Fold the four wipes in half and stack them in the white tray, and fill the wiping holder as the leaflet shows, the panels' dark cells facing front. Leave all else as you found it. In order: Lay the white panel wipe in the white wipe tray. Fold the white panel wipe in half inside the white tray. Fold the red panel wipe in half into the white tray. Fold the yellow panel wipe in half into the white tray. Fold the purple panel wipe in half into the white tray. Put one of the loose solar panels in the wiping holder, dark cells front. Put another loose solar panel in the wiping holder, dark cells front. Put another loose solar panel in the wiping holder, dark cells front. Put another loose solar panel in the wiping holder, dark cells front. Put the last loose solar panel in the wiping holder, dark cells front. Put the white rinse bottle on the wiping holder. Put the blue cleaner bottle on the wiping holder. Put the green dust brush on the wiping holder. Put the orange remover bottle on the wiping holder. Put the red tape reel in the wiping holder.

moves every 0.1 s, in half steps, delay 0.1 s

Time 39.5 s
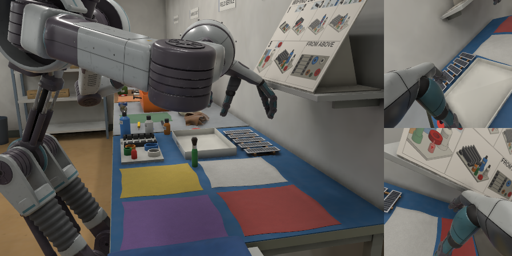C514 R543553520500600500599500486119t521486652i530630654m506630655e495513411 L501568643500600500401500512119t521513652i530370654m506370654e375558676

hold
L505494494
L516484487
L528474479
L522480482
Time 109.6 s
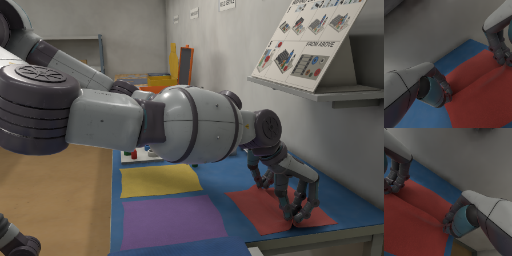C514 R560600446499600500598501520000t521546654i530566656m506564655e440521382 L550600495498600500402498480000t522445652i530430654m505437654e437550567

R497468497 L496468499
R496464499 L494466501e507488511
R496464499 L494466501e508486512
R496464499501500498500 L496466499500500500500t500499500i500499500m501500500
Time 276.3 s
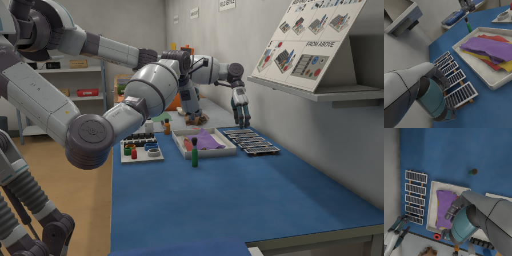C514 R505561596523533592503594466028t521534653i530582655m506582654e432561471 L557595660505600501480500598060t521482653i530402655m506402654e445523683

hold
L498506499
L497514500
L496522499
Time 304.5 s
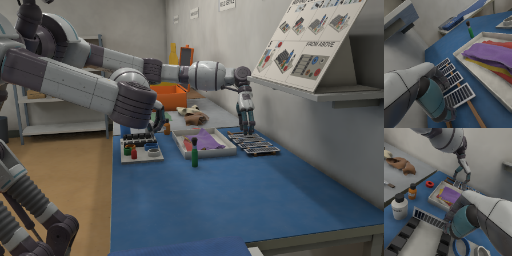C514 R458590618501599513598497518000t522547653i531565655m506566654e458542494 L560598639501600498487502599064t521484653i530400654m506399654e450535680

R500504497
R501502498500502497500
hold
R500500500
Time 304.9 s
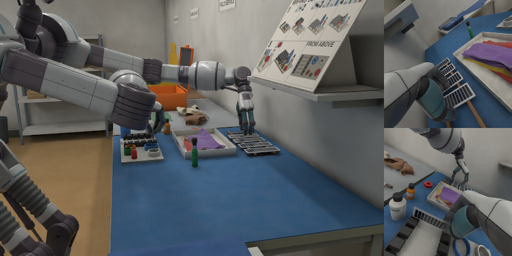C514 R458590618504599513598494516000t522547653i531565655m506566654e458542494 L560598639501600498487502599064t521484653i530400654m506399654e450535680

hold
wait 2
R500502500
R500504500501500498500
R498508499
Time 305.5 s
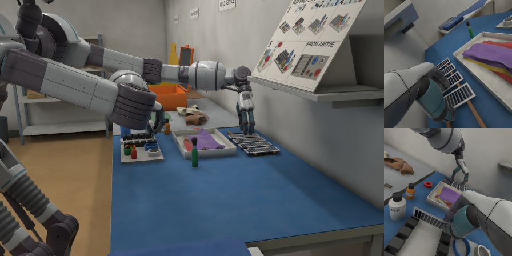C514 R458591618504599513598494516000t522547653i531565655m506566654e458542494 L560598639501600498487502599064t521484653i530400654m506399654e450535680

R498508499
R500508500
R500508500
R500508500
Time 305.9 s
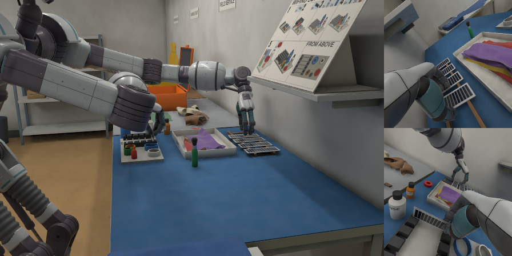C514 R458592618504599514598493516000t522547653i531565655m506566654e457544494 L560598639501600498487502599064t521484653i530400654m506399654e450535680

R501508498502500501500
R500508500
R500508500
hold
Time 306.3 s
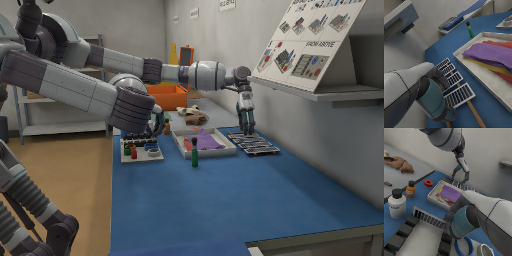C514 R458594618504599514598494516000t522547653i531565655m506566654e457545493 L560598639501600498487502599064t521484653i530400654m506399654e450535680

R500502500
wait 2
R500502500
hold
R500502500
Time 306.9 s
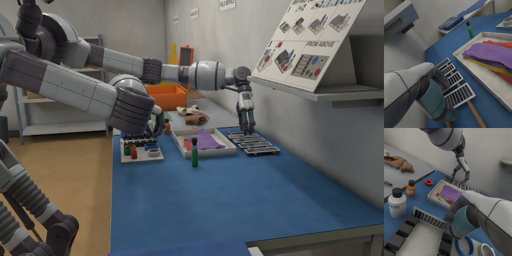C514 R458595618504599514598494516000t522547653i531565655m506566654e457545493 L560598639501600498487502599064t521484653i530400654m506399654e450535680

R500502500
R500504500
R500504500e503494500
hold
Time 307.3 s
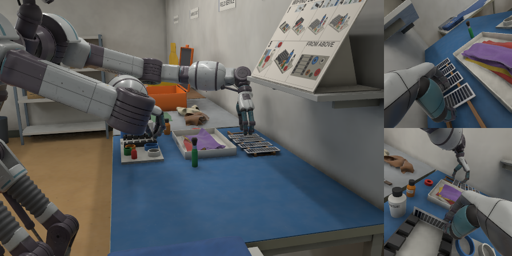C514 R458595618504599514598494516000t522547653i531565655m506566654e456545493 L560598639501600498487502599064t521484653i530400654m506399654e450535680

hold
R500502500
hold
hold
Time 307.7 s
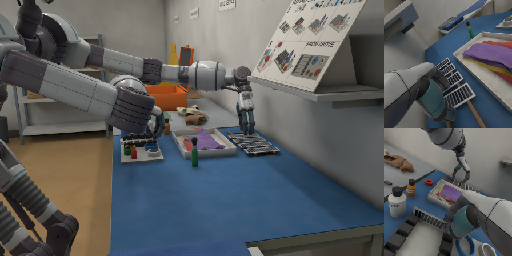C514 R458596618504599514598494516000t522547653i531565655m506566654e457545493 L560598639501600498487502599064t521484653i530400654m506399654e450535680

hold
R500502500
R500504500
R500506500
hold
R500508500
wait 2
R501504498t502513495i499491496m500496498
R501502498t501504499i499497499m500499500
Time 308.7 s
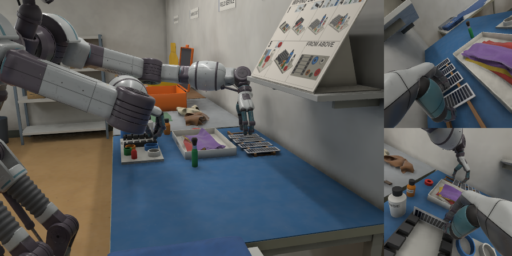C514 R458596618504599514598494516000t522547653i531565655m506566654e457545493 L560598639501600498487502599064t521484653i530400654m506399654e450535680

R500502500t500499500i500501500m500501500
hold
R500502500i500501500m500501500
Rt500499500i500501500m500501500
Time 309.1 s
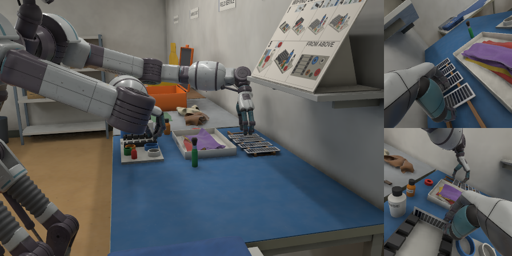C514 R458596618504599514598494516001t522545653i531566655m506567654e457545493 L560598639501600498487502599064t521484653i530400654m506399654e450535680

Rt500497500i500503500m500503500
Rt500493500i500509500m500508500
Rt500491500i500512500m500511500
Rt500490500i500512500m500511500
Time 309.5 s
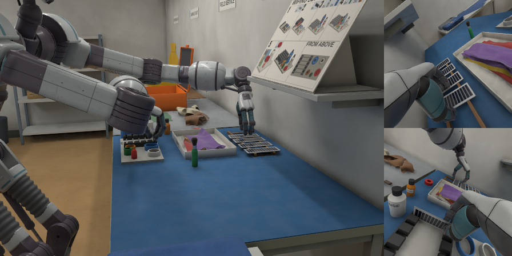C514 R458596618504599514598494516008t522542653i531570655m506571654e457545493 L560598639501600498487502599064t521484653i530400654m506400654e450535680

Rt500494500i499507500
Rt500498500
hold
hold
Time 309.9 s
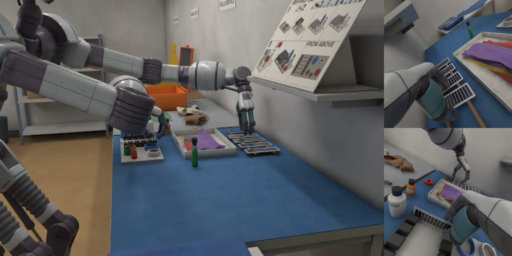C514 R458596618504599514598494516028t522533653i530582655m506582654e457545493 L560598639501600498487502599064t521484653i530400654m506400654e450535680

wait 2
R500482500
R500466500
R500458500e509476505
R500462500
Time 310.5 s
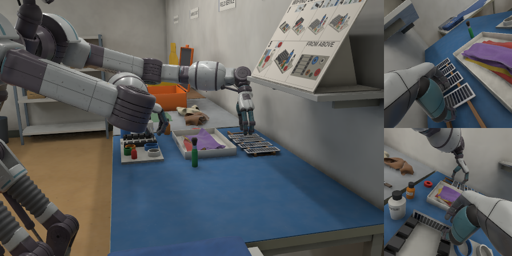C514 R458590618504599514598494516028t522534653i530582655m506582654e458543493 L560598639501600498487502599064t521484653i530400654m506399654e450535680

R500474500
hold
hold
hold
L500504503
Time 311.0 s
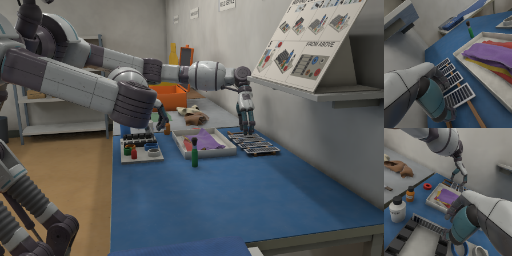C514 R458587618504599514598494516028t522534653i530582655m506582654e458541494 L560598639501600498487502599064t521484653i530400654m506399654e450535680

L499508504
L499514507
L498516509
L499516507
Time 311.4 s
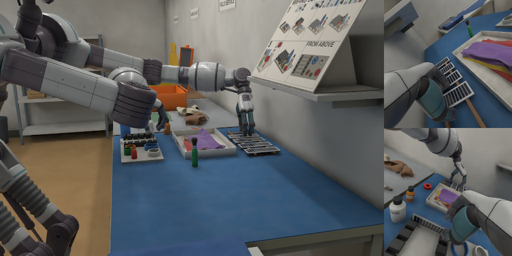C514 R458587618504599514598494516028t522534653i530582655m506582654e458541494 L559600641501600498487502599064t521484653i530400654m506399654e450536680

L499514504
L500510503
L499508502
L500508500
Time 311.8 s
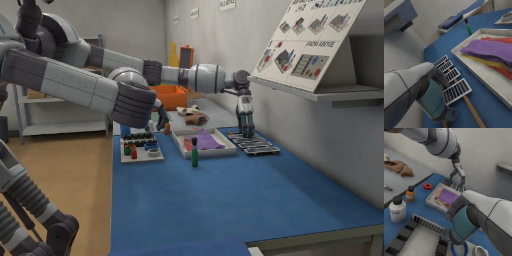C514 R458587618504599514598494516028t522534653i530582655m506582654e458541494 L559602641501600498487502599064t521484653i530400654m506400654e450537679

L500508503
L499506504
L499504504
L499504504
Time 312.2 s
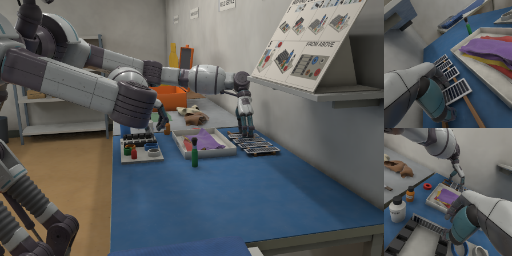C514 R458587618504599514598494516028t522534653i530582655m506582654e458541494 L559604642501600498487502599064t521484653i530400654m506400654e450537679

L499504504
L499504504
L499502504
L500502503
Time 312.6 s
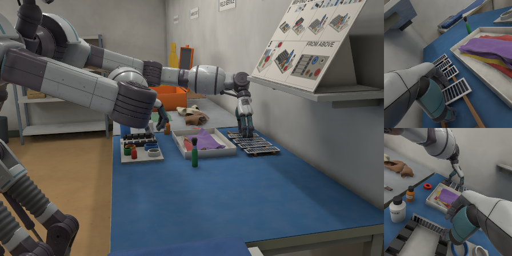C514 R458587618504599514598494516028t522534653i530582655m506582654e458541494 L559605643501600498487502599064t521484653i530400654m506400654e450538679

L500502503
hold
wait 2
Lt500495500i500503500m500503500
Lt500494500i500507500m500506500
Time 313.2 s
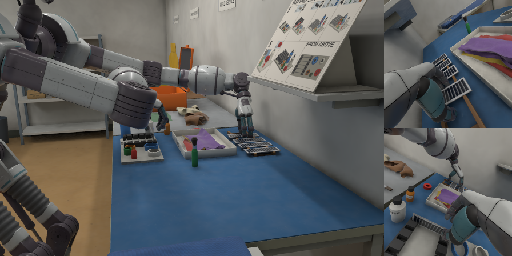C514 R458587618504599514598494516028t522534653i530582655m506582654e458541494 L559605643501600498487502599063t521483653i530400654m506400654e450538679

Lt500494500i500505500m500509500
Lt500496500i500505500m500504500
Lt500497500i500505500m500504500
Lt500499500i500501500m500500501
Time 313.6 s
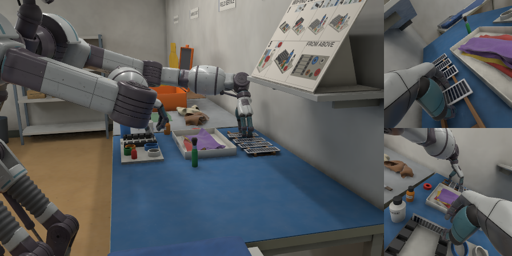C514 R458587618504599514598494516028t522534653i530582655m506582654e458541494 L559605643501600498487502599050t521478653i530408655m506407654e450538679

Lt500496500i500501500m500501500
Lt501495499
Lt501493499i500504499m500503499
Lm500504499
hold
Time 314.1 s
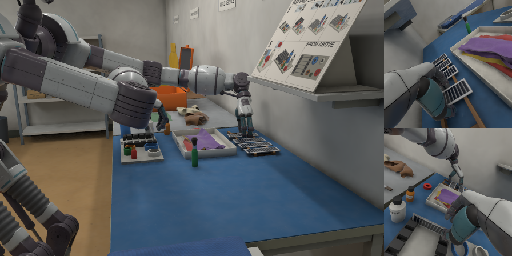C514 R458587618504599514598494516028t522534653i530582655m506582654e458541494 L559605643501600498487502599049t522476653i530408654m506408654e450538679

Li500504500
Lt500495500
hold
L500498500
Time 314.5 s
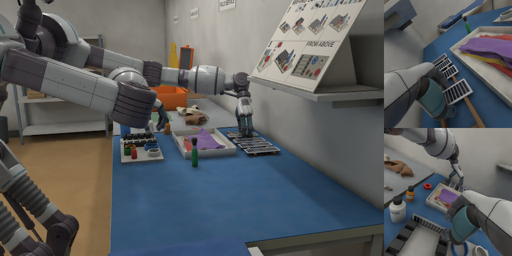C514 R458587618504599514598494516028t522534653i530582655m506582654e458541494 L559605643501600498487502599049t522477653i530408655m506408654e450538679

L500494500
L500492500
L500490500
L500490500
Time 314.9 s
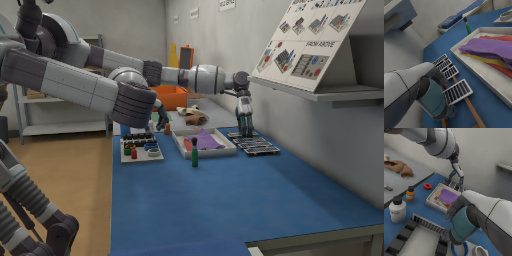C514 R458587618504599514598494516028t522534653i530582655m506582654e458541494 L559603643501600498487502599049t522477654i530409655m506408654e450537679

L500490500
L500494500
L500496500
Lt499494499i500503500m500502500
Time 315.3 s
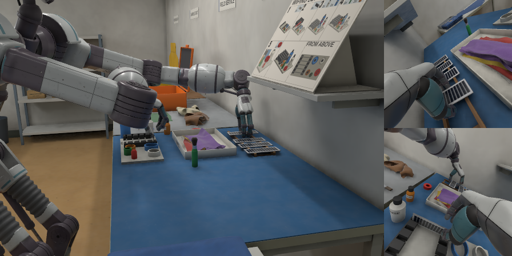C514 R458587618504599514598494516028t522534653i530582655m506582654e458541494 L559602643501600498487502599049t522477654i530409655m506408654e450537680

hold
hold
R500496500 L497494500
R500490500 L494486501
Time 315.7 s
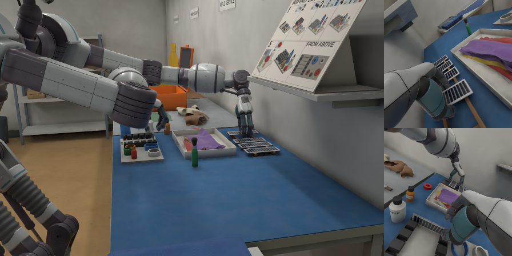C514 R458587618504599514598494516028t522534653i530582655m506582654e458541494 L559602643501600498487502599049t521477653i530408655m506408655e450537680

R500482500 L489478501
R500478500 L486474501
R507476498503504503500 L483472499498500499500
R514478496505510507500 L482472493496502499500e481488523
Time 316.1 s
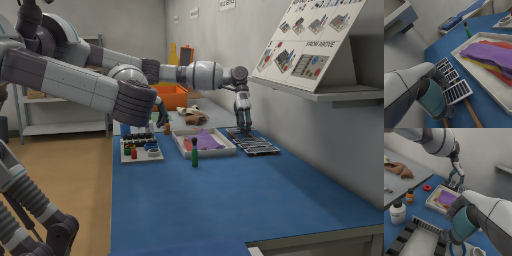C514 R458583618503599515599494515028t522534653i530582655m506582654e459540494 L556596643502600498487502599049t521477653i530408655m506408655e447535684

R522480489508516512500e499504486 L479474491494502498500
R527478489511520514500 L480474486493500497500
R531478487514522514500 L479476485493500497500
R530480488514522514500 L479474485493500497500
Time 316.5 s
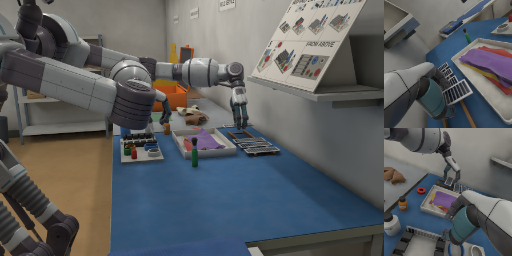C514 R463578616496597523600503502028t522534653i530582655m506582654e458542490 L552591641504600494488507599049t521477653i530408655m506408655e442534690

R531480487513522516500 L477474487491500498500
R531480487513522516500 L479474485491502498500
R530480488514522514500e493514484 L479476485493502497500
R530478488514522514500 L480474484493500497500
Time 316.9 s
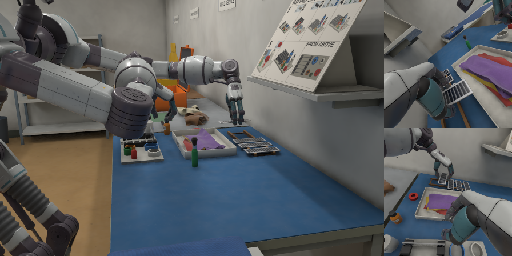C514 R469574613491594533598514488028t522534653i530582655m506582654e456546487 L548586638506599489489511599049t521477653i530408655m506408655e438533693

R528478487513522516500 L477474484491500498500
R528480487513522516500 L477476487491500498500
R528482487513522516500 L479476485493502497500
R531482487514522514500e493510489 L479476485493502497500
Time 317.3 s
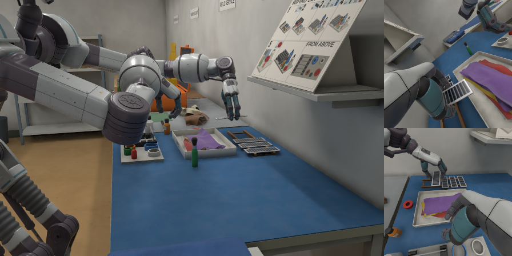C514 R475569611486589544593527475028t522534653i530582655m506582654e454549485 L544580634509598484489517598049t521477653i530408655m506408655e433532697

R530480485514522514500e501492483 L479476485493500497500t501494499i500503499
R528478487513522516500e506476479 L480474484490500497500
R528480487513522516500e504486483 L479474485493500497500
R528482487513522516500e496504489 L479476485493500497500
